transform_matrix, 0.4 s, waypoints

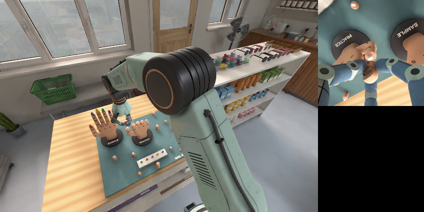R 511 140 191, -2 0 -100, 90 44 -1, 16, tips 0 -16 146, 14 7 145, -14 8 146. Base. Camera 47 173 712, 66 -32 -68, -44 -90 0
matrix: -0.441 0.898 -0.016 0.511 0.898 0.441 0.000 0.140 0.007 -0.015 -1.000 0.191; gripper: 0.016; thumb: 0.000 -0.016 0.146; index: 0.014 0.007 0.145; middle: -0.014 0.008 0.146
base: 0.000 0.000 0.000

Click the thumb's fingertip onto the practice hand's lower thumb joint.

matrix: -0.327 0.943 -0.059 0.512 0.945 0.326 -0.024 0.139 -0.003 -0.064 -0.998 0.175; gripper: 0.001; thumb: 0.000 -0.005 0.140; index: 0.000 0.000 0.138; middle: 0.000 -0.001 0.138
